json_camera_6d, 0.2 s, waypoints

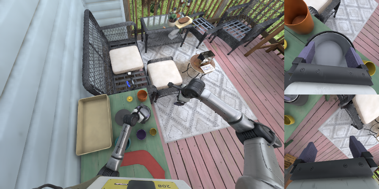R 244 16 636, -8 27 96, 30 -91 28, 94. L 10 146 786, 53 -15 84, 67 68 -30, 89. Base. Camera 874, 0 -40 -92
{"right": {"position": [0.244, 0.016, 0.636], "rotation": [-0.950, -0.312, 0.011, 0.302, -0.912, 0.278], "gripper": 0.094}, "left": {"position": [0.010, 0.146, 0.786], "rotation": [0.519, -0.722, -0.457, 0.673, 0.675, -0.301], "gripper": 0.089}, "base": [0.000, 0.000, 0.000]}

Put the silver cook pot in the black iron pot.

{"right": {"position": [0.244, 0.015, 0.636], "rotation": [-0.950, -0.312, 0.011, 0.303, -0.912, 0.278], "gripper": 0.094}, "left": {"position": [0.010, 0.148, 0.791], "rotation": [0.520, -0.722, -0.456, 0.673, 0.675, -0.301], "gripper": 0.094}, "base": [0.000, 0.000, 0.000]}
